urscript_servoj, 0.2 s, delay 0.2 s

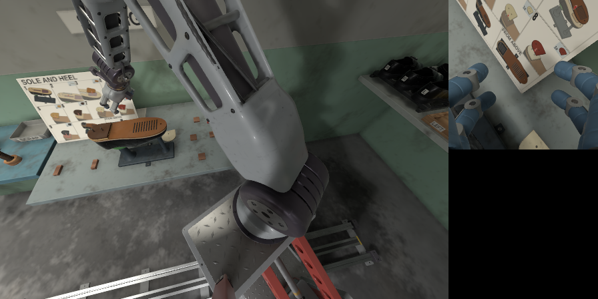R joints -15 36 104 91 4 -17, 938 198 224, 59 23 -77, 50 -86 13, 71, tips 18 -45 147, 18 42 147, -18 41 147, -18 -41 147. Torso joints 466. Base. Camera 241 148 644, 45 -33 -83, -60 -80 0
servoj([-0.2545, 0.6342, 1.8203, 1.5811, 0.0748, -0.3052])
rq_move(112)
set_thumb([0.018, -0.045, 0.147])
set_index([0.018, 0.042, 0.147])
set_middle([-0.018, 0.041, 0.147])
set_ring([-0.018, -0.041, 0.147])
set_torso([0.466])
set_base([0.000, 0.000, 0.0000])

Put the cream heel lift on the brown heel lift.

servoj([-0.0981, 0.6979, 1.7768, 1.3078, 0.3713, -0.4026])
rq_move(116)
set_thumb([0.018, -0.042, 0.147])
set_middle([-0.018, 0.043, 0.147])
set_ring([-0.018, -0.042, 0.147])
